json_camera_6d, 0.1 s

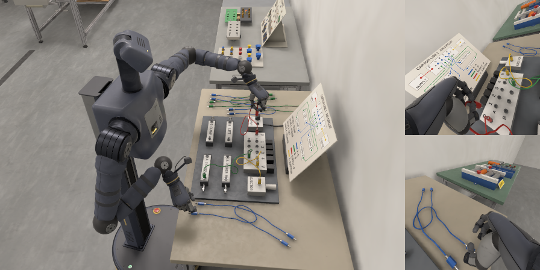R -32 296 1452, 50 56 66, 18 68 -71, 13, tips 17 27 107, 18 67 108, 6 43 74, -10 40 66, -22 40 59. L 274 -119 1704, 2 86 52, -72 -35 60, 0, tips 18 -38 106, 19 -56 108, 6 -45 63, -10 -43 55, -22 -42 50. Base. Camera 1250, -4 -75 -66
{"right": {"position": [-0.032, 0.296, 1.452], "rotation": [0.851, -0.469, -0.238, 0.176, 0.680, -0.711], "gripper": 0.013, "thumb": [0.017, 0.027, 0.107], "index": [0.018, 0.067, 0.108], "middle": [0.006, 0.043, 0.074], "ring": [-0.010, 0.040, 0.066], "little": [-0.022, 0.040, 0.059]}, "left": {"position": [0.274, -0.119, 1.704], "rotation": [-0.694, 0.382, -0.610, -0.720, -0.350, 0.600], "gripper": 0.000, "thumb": [0.018, -0.038, 0.106], "index": [0.019, -0.056, 0.108], "middle": [0.006, -0.045, 0.063], "ring": [-0.010, -0.043, 0.055], "little": [-0.022, -0.042, 0.050]}, "base": [0.000, 0.000, 0.000]}

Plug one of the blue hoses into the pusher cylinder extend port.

{"right": {"position": [-0.048, 0.317, 1.474], "rotation": [0.856, -0.439, -0.272, 0.097, 0.653, -0.751], "gripper": 0.013, "thumb": [0.018, 0.028, 0.107], "index": [0.018, 0.067, 0.108], "middle": [0.006, 0.044, 0.074], "ring": [-0.010, 0.040, 0.066], "little": [-0.022, 0.040, 0.059]}, "left": {"position": [0.289, -0.140, 1.757], "rotation": [-0.680, 0.410, -0.608, -0.733, -0.364, 0.574], "gripper": 0.000, "thumb": [0.019, -0.044, 0.103], "index": [0.020, -0.049, 0.104], "middle": [0.006, -0.045, 0.063], "ring": [-0.010, -0.043, 0.055], "little": [-0.021, -0.041, 0.051]}, "base": [0.000, 0.000, 0.000]}
